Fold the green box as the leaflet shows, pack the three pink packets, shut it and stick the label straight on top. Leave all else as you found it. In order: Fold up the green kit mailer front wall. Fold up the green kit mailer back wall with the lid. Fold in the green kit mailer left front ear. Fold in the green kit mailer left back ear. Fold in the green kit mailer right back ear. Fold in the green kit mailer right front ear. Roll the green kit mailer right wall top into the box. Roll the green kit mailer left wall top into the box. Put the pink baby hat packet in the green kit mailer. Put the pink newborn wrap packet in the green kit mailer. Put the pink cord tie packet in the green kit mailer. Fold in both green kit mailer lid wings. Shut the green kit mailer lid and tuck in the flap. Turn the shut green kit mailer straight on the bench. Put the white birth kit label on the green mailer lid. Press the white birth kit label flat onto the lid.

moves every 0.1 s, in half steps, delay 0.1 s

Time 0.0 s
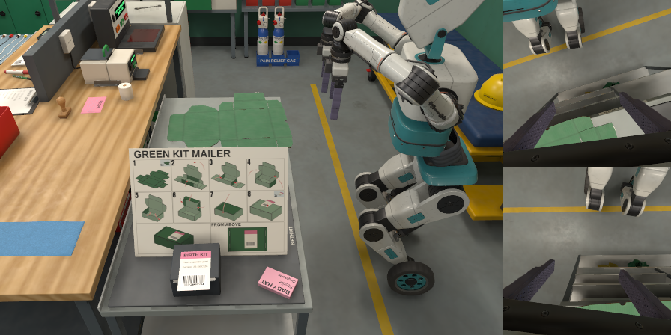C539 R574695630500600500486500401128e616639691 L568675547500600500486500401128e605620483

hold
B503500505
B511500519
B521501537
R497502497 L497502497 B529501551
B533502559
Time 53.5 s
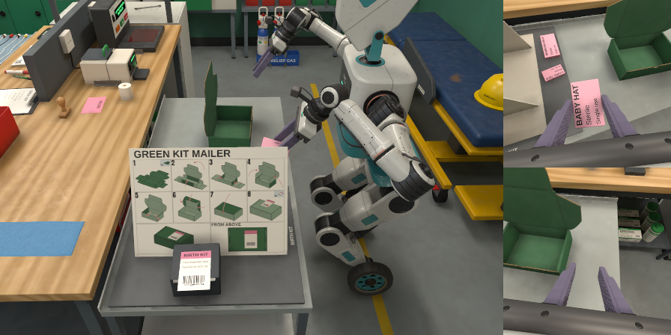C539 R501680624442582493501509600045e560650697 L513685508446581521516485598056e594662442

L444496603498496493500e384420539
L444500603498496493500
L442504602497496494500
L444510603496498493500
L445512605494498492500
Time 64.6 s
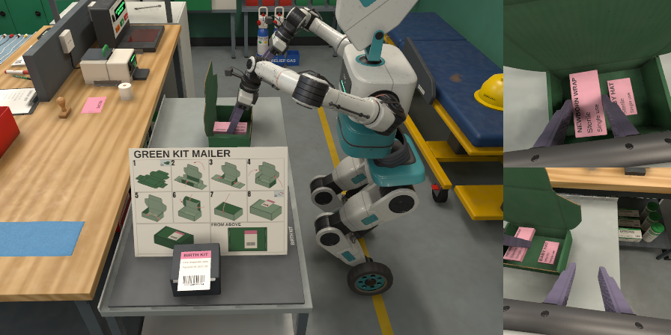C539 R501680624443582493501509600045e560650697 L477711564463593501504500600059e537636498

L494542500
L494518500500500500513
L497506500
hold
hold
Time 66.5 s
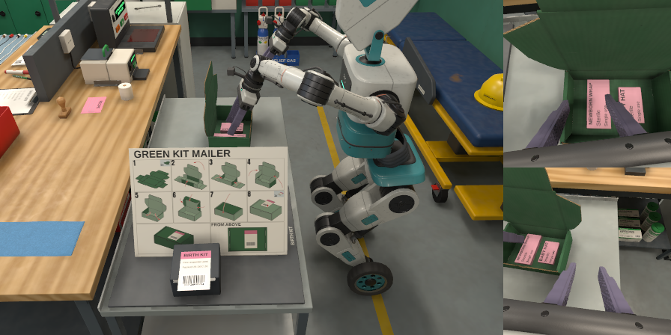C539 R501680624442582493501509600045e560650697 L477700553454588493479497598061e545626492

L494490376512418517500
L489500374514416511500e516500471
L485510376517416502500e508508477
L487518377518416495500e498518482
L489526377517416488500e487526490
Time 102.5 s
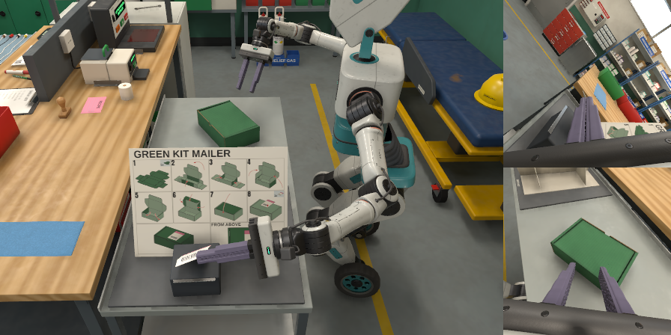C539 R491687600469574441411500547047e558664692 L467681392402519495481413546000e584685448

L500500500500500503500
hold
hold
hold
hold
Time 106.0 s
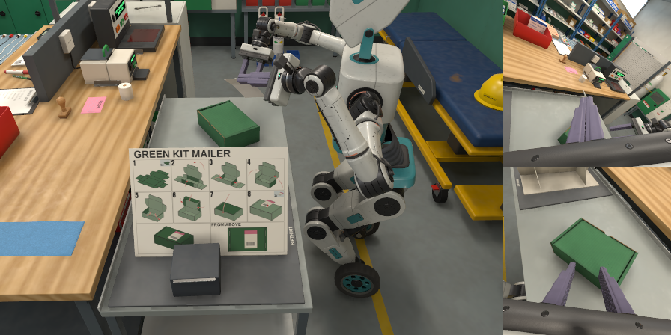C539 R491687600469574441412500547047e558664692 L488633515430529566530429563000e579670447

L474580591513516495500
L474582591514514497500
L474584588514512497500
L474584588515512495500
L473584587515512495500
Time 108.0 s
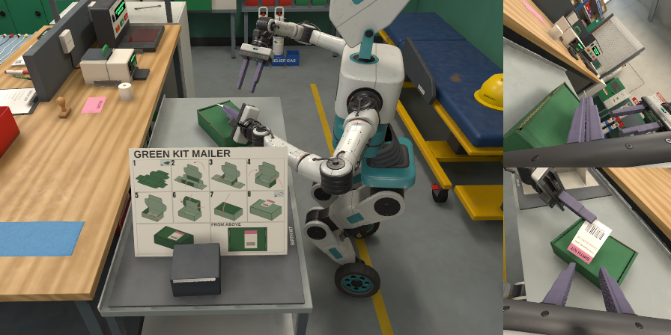C539 R491687600469574441411500547047e558664692 L473690569452510587536412530000e554674454

L487528493
L488528492e497508503
L490528493
L493530496
L494530497
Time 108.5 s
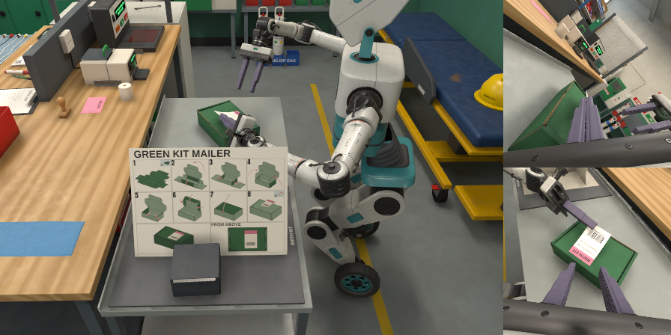C539 R491687600469574441411500547047e559664692 L470698567452510587537412530000e553678455

L497516497
hold
L500500500
hold
R497502494
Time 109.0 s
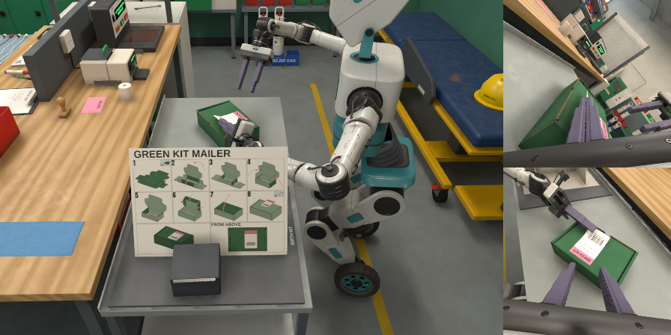C539 R491687600469574441412500547047e559664692 L469701567452510587536412530000e553679455

R486516465
R473530433
R467536419500502500500
R468540423
R474550437
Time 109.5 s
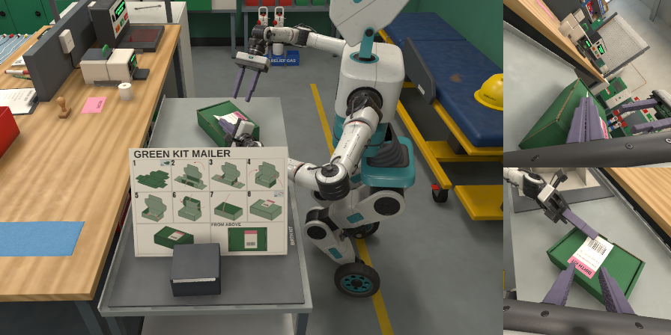C539 R485693586469575441412500547047e550666680 L469701567452510587536412531000e553679455

R482558455 L500500500500502500500
R491548478
R497532494 L500498500500500500514
R500520500 L501492501
L501490501
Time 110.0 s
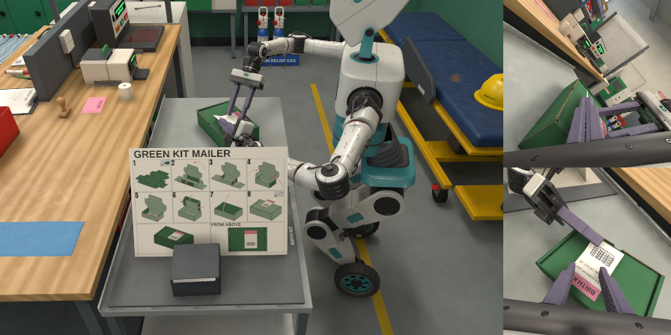C539 R482703578468574441412500547047e547670676 L469701567452510587537412530000e553679455

L500492500
L497496494
L505498480
L515496464
L520496458
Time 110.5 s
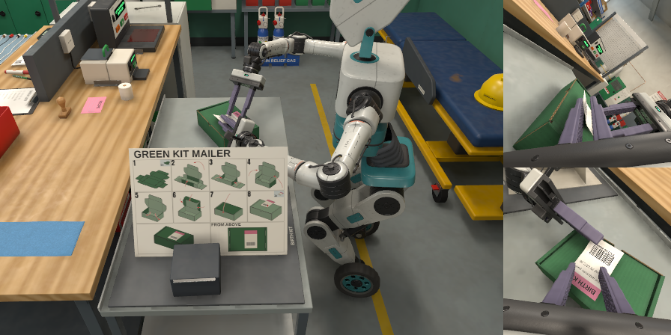C539 R482703578468573440412500547047e548671676 L471698564452510587537412530014e557676453

R499516501 L519488463500500500516
R497506500 L519450474501500499500
R494494497 L519410485
R476482485 L521390495
R457474473 L521396498499500501500
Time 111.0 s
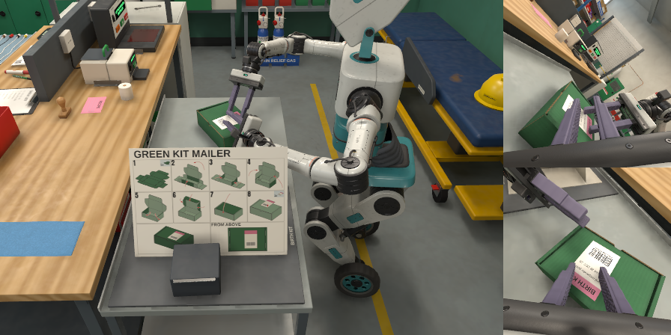C539 R480702577469574441412501547047e546669673 L476684557452510587536412530030e566666449

R447492469 L513438498
R450516469 L503480500
R468530481
R489528495 L499500501
R499514501
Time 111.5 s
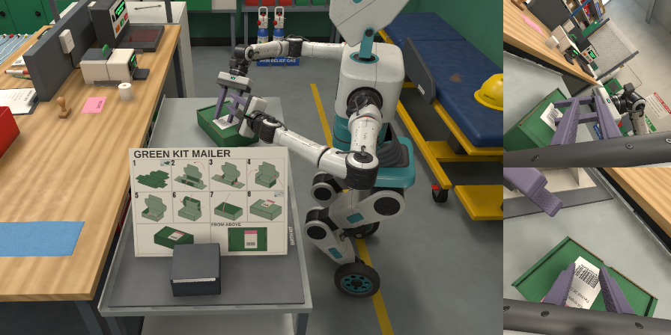C539 R469704570469574441412501547047e542669662 L479673556452510587536412531030e568664449

hold
hold
hold
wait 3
L497500500
hold
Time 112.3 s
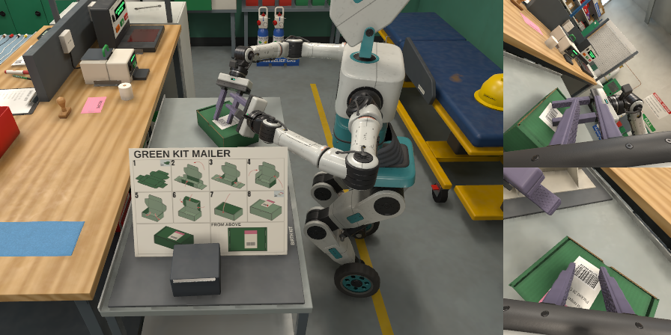C539 R469704570468574440412501547047e542670663 L479673557452510587536412530030e568664449

L497502500
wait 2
R500502503 L500500500500500500540
R497484506503500500522 L500500500500500500540
R491456524 L500500500500500500540
R486430541501500501533 L500500500500500500540
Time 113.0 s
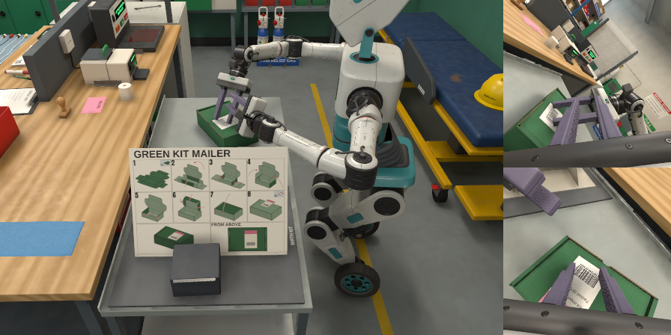C539 R469701571469574441412500547047e542667663 L479673557452510587536412530035e568664449

R484424551500502500500 L500500500500500500533
R482426551
R482426551
R484430546
R491458527
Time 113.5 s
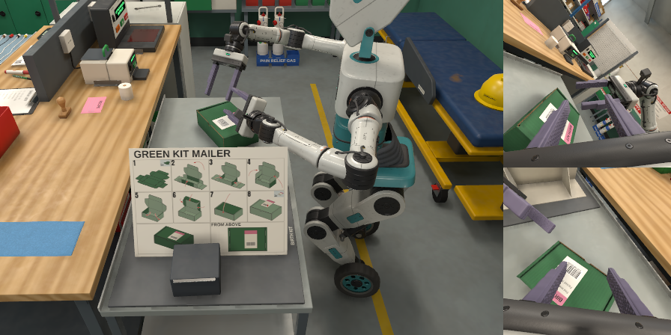C539 R464680585468574441412500548080e543656665 L479673557452510587536412530079e568664449

R496488507
hold
hold
hold
hold
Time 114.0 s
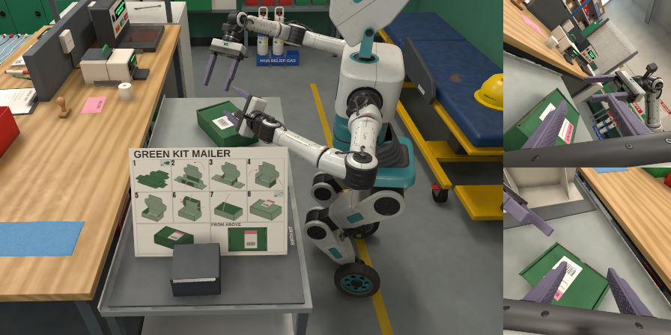C539 R463677587468574441412500548080e543655664 L479673557452510587536412530079e568664449

hold
hold
hold
hold
hold
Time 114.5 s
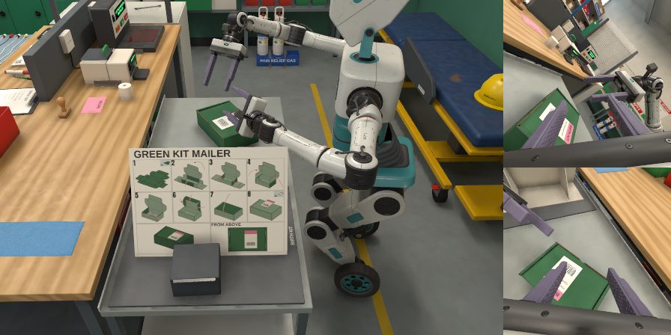C539 R463677587468574441412500548080e543655664 L479673557452510587536412530079e568664449

done
